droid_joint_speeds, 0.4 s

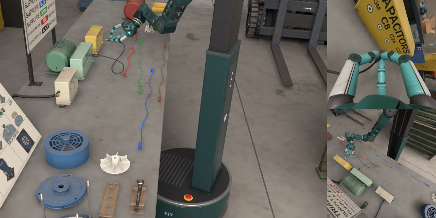R joints 39 28 70 48 -110 -6, 576 -166 62, 79 31 -53, 56 -72 42, 7, tips 0 -15 152, 6 4 149, -12 7 152. Torso joints 713. Base. Camera -489 1712 815, 31 -81 -49, -92 -39 5

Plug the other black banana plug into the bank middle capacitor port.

[-0.07, 0.01, -0.03, 0.00, 0.06, 0.04, 1.00, 0.000, 0.000, 0.000, 0.000, 0.000, 0.000, 0.000, -0.002, 0.000, 0.000, 0.000, 0.000, 0.000]
